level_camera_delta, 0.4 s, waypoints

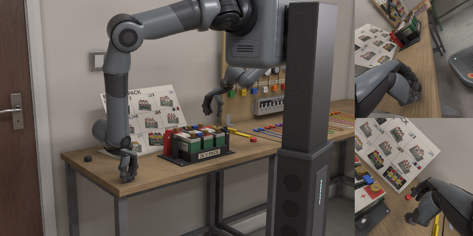R 166 389 1856, 1 100 0, -79 1 61, 45, tips 17 16 123, 26 78 124, 6 77 125, -15 77 121. L -179 521 1371, -1 100 1, -41 0 -91, 25, tips 16 -25 124, 25 -66 125, 6 -66 125, -14 -61 121. Base. Camera 538, 0 22 98, 100 0 0

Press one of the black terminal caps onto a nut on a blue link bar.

R500500500t500500501i500501500m500501500r500500500 L515463514499495500485t501490497i499508498m500505499r500502500
